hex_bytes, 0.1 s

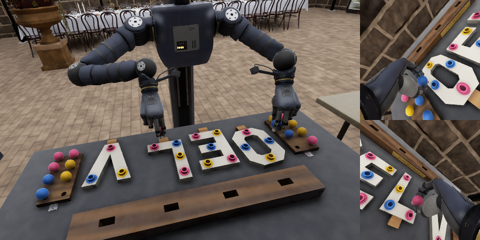R -99 430 563, 0 100 0, 18 0 -98, 25, tips 15 27 124, 24 67 125, 6 67 125, -10 43 56, -22 42 51. L 329 440 586, 0 100 -1, 10 1 99, 26, tips 15 -26 124, 24 -66 125, 6 -67 125, -10 -42 59, -21 -40 54. Base. Camera 553, -3 57 82, 100 6 0

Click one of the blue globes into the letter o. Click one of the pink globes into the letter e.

9237A38027FD7FE7B8E52800800800800800800800800800800800800800800800816804846800800800E1180B7D17F1800800800800800800800800800800800800800800800
